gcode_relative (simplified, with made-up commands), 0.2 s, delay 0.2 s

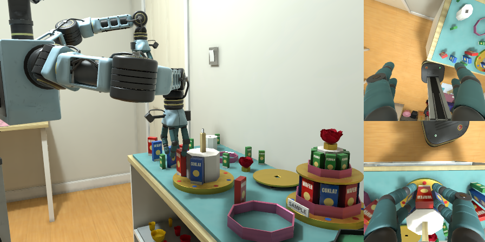R 384 -315 131, 1 0 -100, 26 96 0, 28, tips 19 -22 131, 19 22 131, -19 24 132, -19 -24 131. L 569 164 370, 0 0 -100, 0 -100 0, 112, tips 19 66 131, 19 -66 131, -19 -66 131, -19 66 131. Base. Camera -187 -1073 398, 61 77 -18, 78 -62 -2

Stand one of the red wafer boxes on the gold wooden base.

T1 G91 G1 X0.9 Y-0.3 Z-6.9 A-0.2 B-0.1 C0.0 S28.7
T1 M100 (middle) 0.0 -1.0 -1.0
